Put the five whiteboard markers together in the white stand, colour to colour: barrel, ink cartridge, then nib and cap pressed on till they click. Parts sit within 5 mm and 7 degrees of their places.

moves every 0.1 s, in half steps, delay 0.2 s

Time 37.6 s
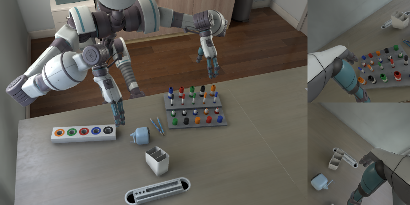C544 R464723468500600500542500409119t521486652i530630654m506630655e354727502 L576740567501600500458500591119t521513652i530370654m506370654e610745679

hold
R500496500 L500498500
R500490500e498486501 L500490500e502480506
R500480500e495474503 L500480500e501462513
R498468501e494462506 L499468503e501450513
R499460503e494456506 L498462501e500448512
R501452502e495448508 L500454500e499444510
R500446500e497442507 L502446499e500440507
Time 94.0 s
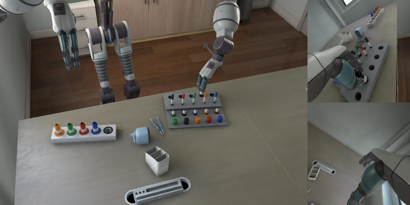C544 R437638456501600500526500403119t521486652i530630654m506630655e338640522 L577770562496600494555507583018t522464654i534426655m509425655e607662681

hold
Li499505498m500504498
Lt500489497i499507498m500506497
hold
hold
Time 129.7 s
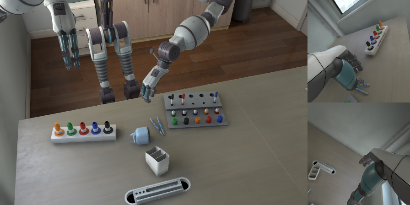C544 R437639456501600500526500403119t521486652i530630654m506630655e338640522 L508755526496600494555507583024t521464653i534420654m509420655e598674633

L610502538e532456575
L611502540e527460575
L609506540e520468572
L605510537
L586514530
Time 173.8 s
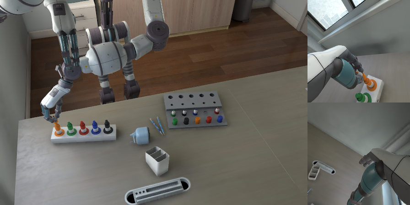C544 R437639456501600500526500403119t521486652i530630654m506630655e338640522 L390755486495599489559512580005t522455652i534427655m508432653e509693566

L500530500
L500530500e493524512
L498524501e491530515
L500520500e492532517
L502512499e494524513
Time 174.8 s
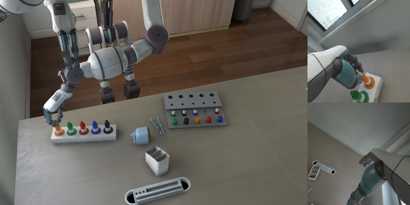C544 R437639456501600500526500403119t521486652i530630654m506630655e338640522 L390762486495599487559513579005t522455652i534428655m508432653e508701570

L500510500
L500518500
L500526500t500479492i495517493
L500532500t501476490i495518492m500507497
L502534499t504471488i496515494m500513494
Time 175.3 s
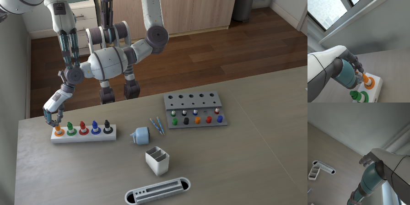C544 R437638456501600500526500403119t521486652i530630654m506630655e338640522 L390763486494599486559514579005t521455652i535429654m508431653e507702571

L502534499t504470487i496516494
hold
L502532499
L502518499
L502504499
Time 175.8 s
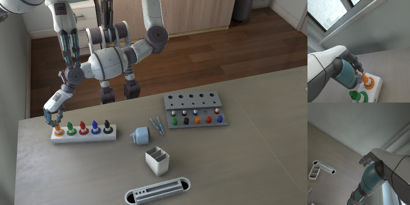C544 R437639456500600500526500403119t521486652i530630654m506630655e338640522 L390763486494599486560515579005t522454652i534428654m509431652e507702571

L501500497
hold
hold
hold
hold
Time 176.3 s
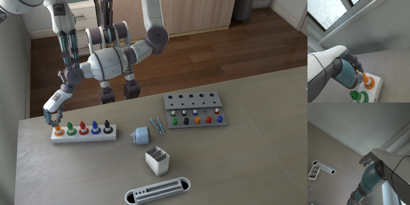C544 R437638456501600500526500403119t521486652i530630654m506630655e338640522 L390763486495599487560514579005t523454652i534427655m509432653e508702571

Lt501473489i497517493m499511494
Lt500480492i497514495m499508496
L500502500t500490497i498507498m500504498
Lt501500500i499500500m501500500
L500500500t500501500i499499500m501499500
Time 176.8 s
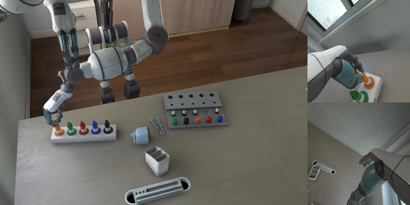C544 R437638456501600500526500403119t521486652i530630654m506630655e338640522 L390763486495599487560514579005t524455652i535427655m508432653e508702571

Lm500499500
Lt499500500i499500500m500499500
Lt499501499i499500499m500498500
Lt499505500i499497499m500493501
Lt498510501i499493499m501485502
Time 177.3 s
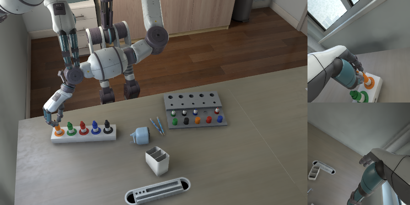C544 R437638456501600500526500403119t521486652i530630654m506630655e338640522 L390763486495599487559513579009t524456652i535423656m509432652e508702571

Lt498510501i499492499m501481502
Li498495499m501482502
Li499498500m500491501
Li500502500m500502500
Lm500505500
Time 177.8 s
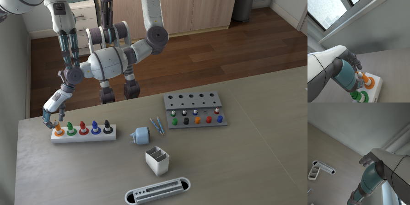C544 R437638456501600500526500403119t521486652i530630654m506630655e338640522 L390763486495599487559513579035t522467653i533413654m509410655e507702571

hold
L500496500m500502500
L500474500
L503446501e512470485
L508414502e522454479
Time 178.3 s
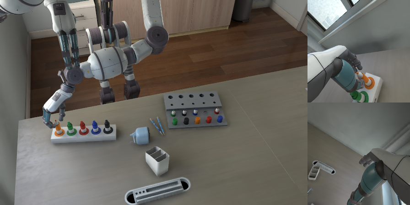C544 R437639456501600500526500403119t521486652i530630654m506630655e338640522 L390761486495599487559513579032t522468653i533416654m509416654e508701570

L520402506e535450480
L556426514e564466497
L593466523503502501500e593484516
L618502529504502500500e610500534
L622516531e608504542
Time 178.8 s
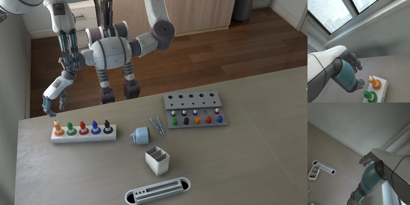C544 R436639456501600500526500403119t521486652i530630654m506630655e338640522 L400743489495599487560514579032t522468653i533416654m509416654e521692569

L619524530e605504549
L618526531e602500551
L618528531504502500500
L619528530
L621526529504502500500
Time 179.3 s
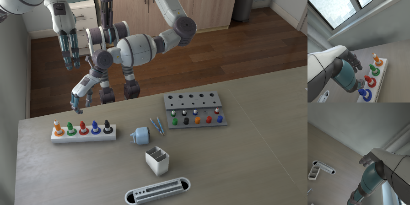C544 R437639456501600500526500403119t521486652i530630654m506630655e338640522 L429748497495599488560513579032t522468653i533416654m509416654e547693581

L619526530e588486562
L617526530e585480562
L617526530503500498500
L617526530504502500500
L618524529
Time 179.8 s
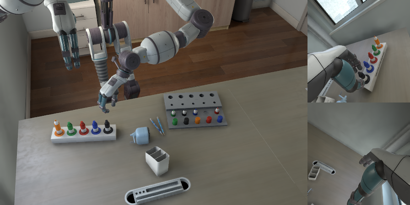C544 R437639456501600500526500403119t521486652i530630654m506630655e338640522 L459754505495599490561511578032t522468653i533416654m509416654e569691598

L618524529
L618526531503500498500e562470567
L617524530e558464565
L615522528503502501500
L617526530503502501500
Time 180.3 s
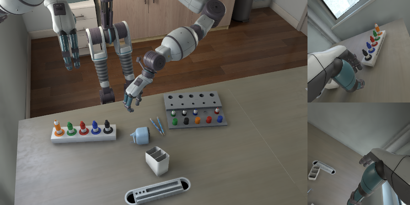C544 R437638456501600500526500403119t521486652i530630654m506630655e338640522 L488760513496600492562509578032t522468653i533416654m509416654e586684616

L618526529
L618524529503502498500
L617526530504502500500e534470557
L613526527e529474553
L606534527e522486550
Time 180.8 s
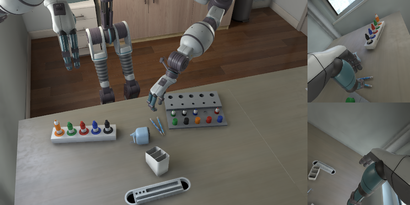C544 R437638456501600500526500403119t521486652i530630654m506630655e338640522 L517766521495600493563508577032t522468653i533416654m509416654e596677632

L580532520502500499500
L549530514
L520520506
L506508501
L501498497
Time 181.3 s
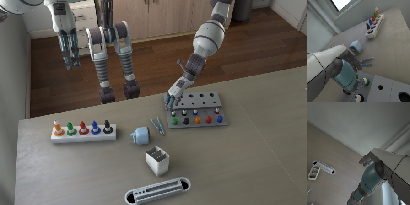C544 R437638456501600500526500403119t521486652i530630654m506630655e338640522 L535773526495600495563507577032t522468653i533416654m509416654e599677641

hold
hold
L500526500t499499500i500502500m500504500
L500550500t499497500i500504500m500505500
L499558503m500505500
L500542500t500497500i500504500m500505500
